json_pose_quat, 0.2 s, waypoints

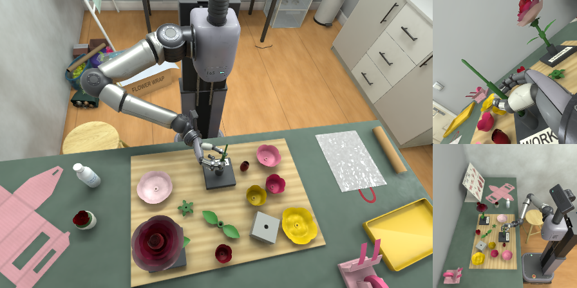R 474 -40 1081, 42 91 3, 91 -41 -6, 21, tips 12 22 104, 20 57 106, 5 56 105, -8 34 54. Base. Camera 761 -179 1713, -47 18 -86, 18 98 10
{"arm": {"position": [0.474, -0.040, 1.081], "rotation": [0.407, -0.597, -0.356, -0.593], "gripper": 0.021, "thumb": [0.012, 0.022, 0.104], "index": [0.020, 0.057, 0.106], "middle": [0.005, 0.056, 0.105], "ring": [-0.008, 0.034, 0.054]}, "base": [0.000, 0.000, 0.000]}

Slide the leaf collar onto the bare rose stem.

{"arm": {"position": [0.470, -0.049, 1.082], "rotation": [0.403, -0.595, -0.360, -0.594], "gripper": 0.031, "thumb": [0.012, 0.017, 0.104], "index": [0.020, 0.061, 0.106], "middle": [0.005, 0.062, 0.105], "ring": [-0.009, 0.034, 0.055]}}
